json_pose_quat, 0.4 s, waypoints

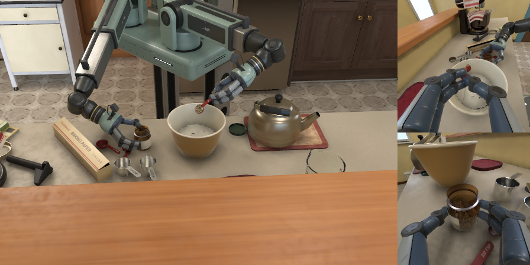R 468 351 34, -35 86 -38, 93 38 0, 52, tips 0 -35 145, 12 34 146, -12 34 146. L 314 543 204, 84 -30 -45, -43 -88 -20, 0, tips 0 6 144, 12 -3 146, -12 1 145. Camera 1155 1197 895, -60 -51 -61, -65 76 1
{"right": {"position": [0.468, 0.351, 0.034], "rotation": [0.464, -0.463, -0.688, -0.311], "gripper": 0.052, "thumb": [0.000, -0.035, 0.145], "index": [0.012, 0.034, 0.146], "middle": [-0.012, 0.034, 0.146]}, "left": {"position": [0.314, 0.543, 0.204], "rotation": [0.032, 0.816, -0.240, 0.524], "gripper": 0.000, "thumb": [0.000, 0.006, 0.144], "index": [0.012, -0.003, 0.146], "middle": [-0.012, 0.001, 0.145]}}

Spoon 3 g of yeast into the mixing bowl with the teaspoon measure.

{"right": {"position": [0.467, 0.351, 0.033], "rotation": [0.463, -0.463, -0.689, -0.310], "gripper": 0.080, "thumb": [0.000, -0.050, 0.145], "index": [0.012, 0.048, 0.146], "middle": [-0.012, 0.048, 0.146]}, "left": {"rotation": [0.278, 0.833, 0.176, 0.445], "thumb": [0.000, -0.009, 0.137], "index": [0.012, 0.014, 0.136], "middle": [-0.012, 0.011, 0.139]}}
